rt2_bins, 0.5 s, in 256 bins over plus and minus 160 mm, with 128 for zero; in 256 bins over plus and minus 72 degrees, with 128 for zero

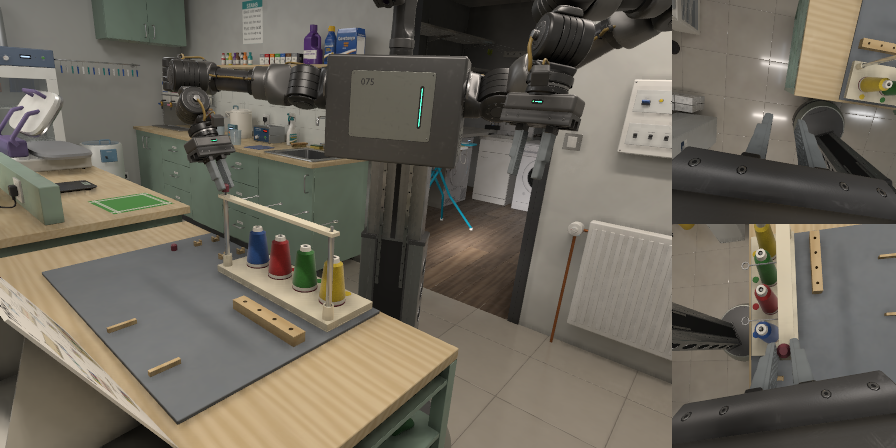R 361 -348 241, 12 48 -87, 97 -25 0, 17. L 473 310 362, 19 -10 -98, -48 -88 0, 30. Base. Camera 1243 238 476, -90 -30 -30, -33 94 4

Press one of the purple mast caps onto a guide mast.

0 128 128 123 128 128 128 255 128 128 128 128 128 128 186 128 128 128
